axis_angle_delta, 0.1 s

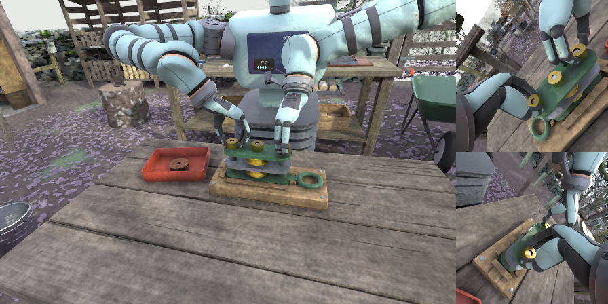R 466 -63 121, 0 -1 -100, -12 99 -1, 21, tips 12 24 104, 18 57 105, 4 58 104. L 467 57 120, 0 0 -100, -99 13 0, 20, tips 13 -24 104, 18 -56 105, 3 -57 104. Base. Camera 932 79 377, -82 -27 -50, -28 96 -7

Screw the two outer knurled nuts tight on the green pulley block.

right position: 0.0 0.1 0.0; rotation: 0.01 -0.01 -1.00 23.9; gripper: 0.5; thumb: 0.3 2.4 -1.0; index: -0.1 -1.5 -0.5; middle: 0.0 -0.7 -0.2
left position: 0.0 0.1 0.0; rotation: 0.00 0.00 -1.00 25.9; gripper: 0.5; thumb: 0.3 -2.4 -0.9; index: -0.1 1.5 -0.5; middle: 0.0 0.6 -0.2
base: 0.0 0.0 0.0
